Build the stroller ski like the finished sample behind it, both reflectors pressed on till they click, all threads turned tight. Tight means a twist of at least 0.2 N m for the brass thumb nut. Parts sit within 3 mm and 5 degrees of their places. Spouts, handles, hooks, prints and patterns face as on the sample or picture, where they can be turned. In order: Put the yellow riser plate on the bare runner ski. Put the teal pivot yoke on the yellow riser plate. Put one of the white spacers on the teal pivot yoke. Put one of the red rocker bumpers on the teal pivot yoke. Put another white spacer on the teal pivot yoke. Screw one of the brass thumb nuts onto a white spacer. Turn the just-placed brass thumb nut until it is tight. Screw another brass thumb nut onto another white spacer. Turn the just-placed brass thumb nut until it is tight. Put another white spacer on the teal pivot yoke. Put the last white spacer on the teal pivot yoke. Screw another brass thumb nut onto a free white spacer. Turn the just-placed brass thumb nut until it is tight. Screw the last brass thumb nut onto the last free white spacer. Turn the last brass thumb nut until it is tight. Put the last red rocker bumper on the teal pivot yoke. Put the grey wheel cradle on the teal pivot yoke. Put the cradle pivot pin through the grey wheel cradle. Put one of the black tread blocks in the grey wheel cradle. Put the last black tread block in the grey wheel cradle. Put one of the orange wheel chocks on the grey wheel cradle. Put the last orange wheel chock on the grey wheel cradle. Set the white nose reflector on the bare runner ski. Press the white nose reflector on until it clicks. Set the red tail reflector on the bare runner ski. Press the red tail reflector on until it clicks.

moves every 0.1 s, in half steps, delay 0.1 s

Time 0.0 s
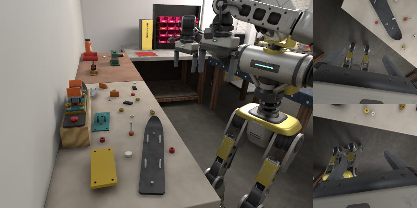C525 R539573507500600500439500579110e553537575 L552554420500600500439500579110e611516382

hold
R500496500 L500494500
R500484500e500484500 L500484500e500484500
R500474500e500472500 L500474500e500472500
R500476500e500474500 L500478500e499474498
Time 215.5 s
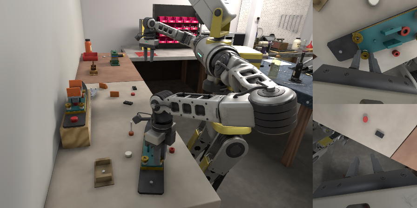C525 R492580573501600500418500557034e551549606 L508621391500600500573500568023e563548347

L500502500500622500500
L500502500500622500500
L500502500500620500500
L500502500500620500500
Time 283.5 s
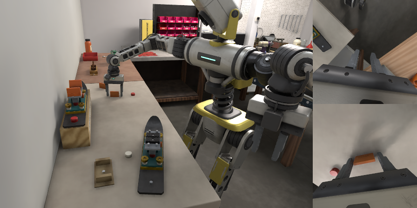C525 R443629546500600500400500498061e502552581 L568579349501600501575500434034e632555357

R500500500500500500460
R500500500500500500490
R501496497500498500490
R508482485500488500490
R517464467500476500500
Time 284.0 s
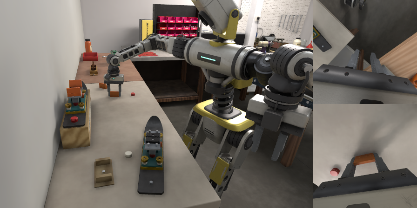C525 R443628546500600500400500497051e502552581 L568579349501600501575500434034e632555357

R530438438500456500500
R541418413500438500500
R550410400500428500500
R550418395500424500500
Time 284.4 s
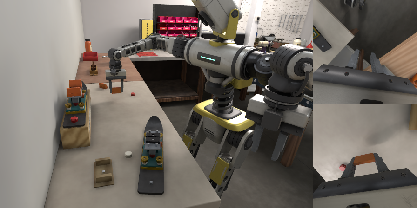C525 R450614531499600500408499461051e501551581 L568579349501600501575500434034e632555357

R550442394499424498500
R550468394499424498500
R552488395499426498500
R550496395500426500500
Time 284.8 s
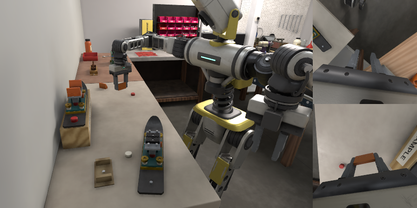C525 R461603508500600500443500418051e489548573 L568579349501600500575500434034e632555357

R550500395500426500500e427478429
R550500395499426498500e427470417
R550500395497426499500e431474409
R550500395498426501500e436476394
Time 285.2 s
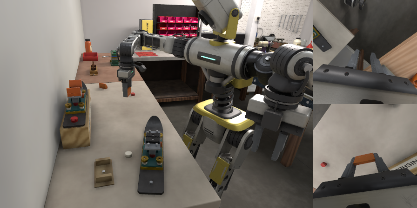C525 R472603486500600500496500400051e473543555 L568579349501600500575500434034e632555357

R552500395500426500500
R550500395500426500500
R550500395499426498500
R550500395497424499500
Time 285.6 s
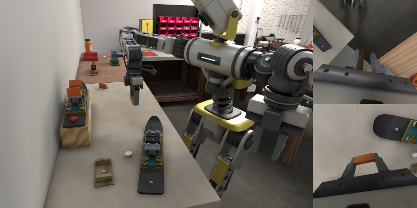C525 R483603463500600501549501413051e462539528 L568579349501600500575500434034e632555357

R550500395497424499500
R550500395498426501500e502492375
R550500395500426500500e511494379
R550498400500428500500e521502384
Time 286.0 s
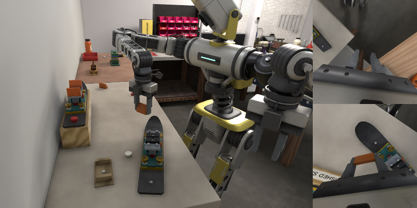C525 R494603441500600500588500453051e462538501 L568579349501600500575500434034e632555357

R545500412498436501500e525502403
R533500428498448501500
R519498456498468501500
R509498482499486498500
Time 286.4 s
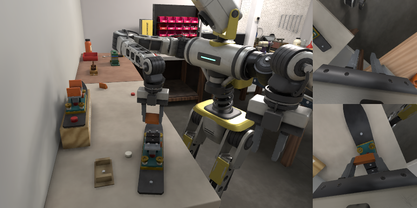C525 R502603423500600500600500495051e467539485 L568579349501600500575500434034e632555357

R501500497
R500502500500500500500
hold
R500500500
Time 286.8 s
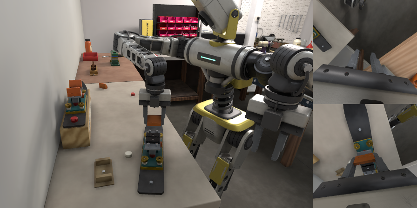C525 R503603422500600500600500498051e467539484 L568579349501600501575500434034e632555357

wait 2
R496506495
R495514491
R498522492
R499522496499500503500
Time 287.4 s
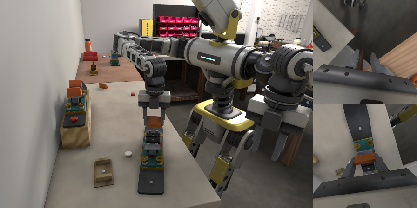C525 R502605421500600500600500498051e467541483 L568579349501600501575500434034e632555357

R500522500
R500522500
R500518500
R500512500
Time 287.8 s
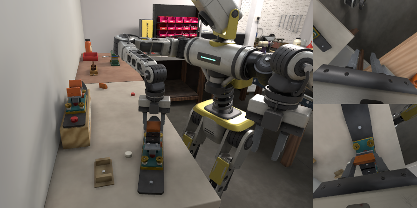C525 R502610421499600500600501498051e467543483 L568579349501600501575500434034e632555357

R500506500
hold
hold
hold
R500500500500500500513
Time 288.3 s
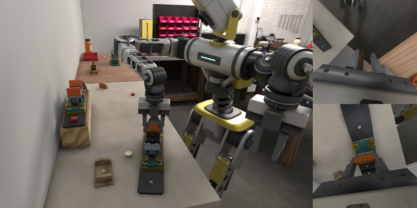C525 R502611421499600500600501498051e467544483 L568579349501600501575500434034e632555357

hold
hold
hold
R500490500
R500474500
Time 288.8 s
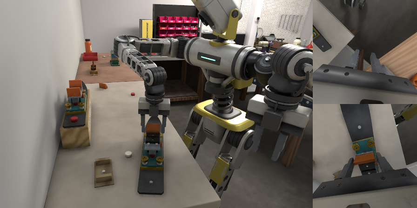C525 R502611421499600500600501498064e467543483 L568579349501600501575500434034e632555357

R499452503500502500500
R496434508500506500500
R488436527500518500500e492462532
R471460554500534500500e482470561
